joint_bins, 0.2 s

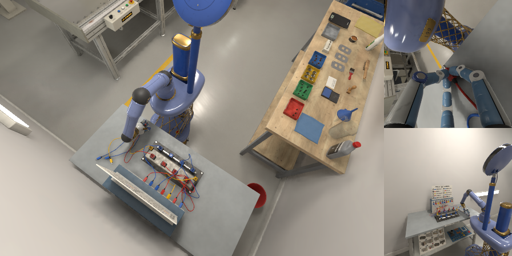R joints -15 51 -13 102 5 76 -10, 342 12 21, -73 -11 -67, 66 10 -74, 5, tips 0 -6 143, 12 4 145, -12 4 145. Torso joints 558. Base. Camera 665 532 1315, -35 -15 -92, -54 84 7

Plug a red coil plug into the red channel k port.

123 115 128 133 122 133 127 26 128 129 127 126 127 125 131 127 125 128 128 128 128
